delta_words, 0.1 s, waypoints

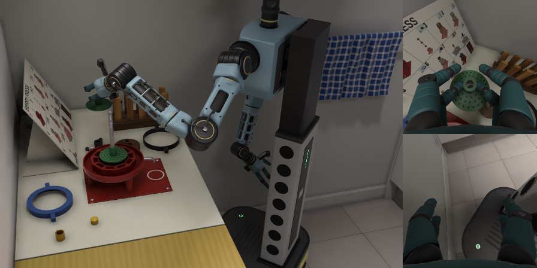R 358 1367 1884, 68 72 16, 10 13 -99, 112, tips 19 -66 131, 19 66 131, -19 66 131, -19 -66 131. L -340 789 1549, -52 58 62, 77 0 64, 30, tips 19 23 131, 19 -23 131, -19 -18 131, -19 18 131. Base. Camera 1857, 2 52 85, 100 -3 0

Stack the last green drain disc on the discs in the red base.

R right 0 tipleft 1r500500500 L right 30 up 53 near 72 ccw 1 open 1i500500500m500517493r500483493 B500500500
